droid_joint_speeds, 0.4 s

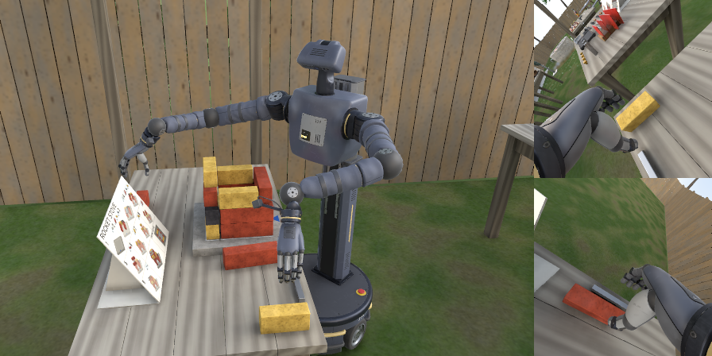R joints 61 59 -52 75 44 -75 51, 634 -519 195, 0 0 -100, 77 -64 0, 72, tips 15 3 124, 21 90 125, 4 90 125, -12 91 122, -28 92 108. L joints 90 44 -103 80 55 -71 85, 668 330 164, 0 -1 -100, -78 -63 1, 73, tips 15 -3 125, 21 -91 126, 4 -90 126, -13 -91 121, -28 -92 108. Torso joints 647. Base. Camera 1464 1002 951, -66 -62 -43, -68 73 0

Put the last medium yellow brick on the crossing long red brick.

[-0.30, -0.05, -0.04, -0.12, -0.12, 0.35, 0.14, 0.25, 0.000, 0.000, 0.000, 0.000, 0.000, 0.000, 0.000, 0.000, 0.000, 0.000, 0.000, 0.000, 0.000, 0.000, 0.000, -0.25, -0.28, 0.03, -0.73, -0.03, 0.15, 0.06, 0.24, 0.000, 0.000, 0.000, 0.000, 0.000, 0.000, 0.000, 0.000, 0.000, 0.000, 0.000, 0.000, 0.000, 0.000, 0.000, 0.001, 0.000, 0.000, 0.000]
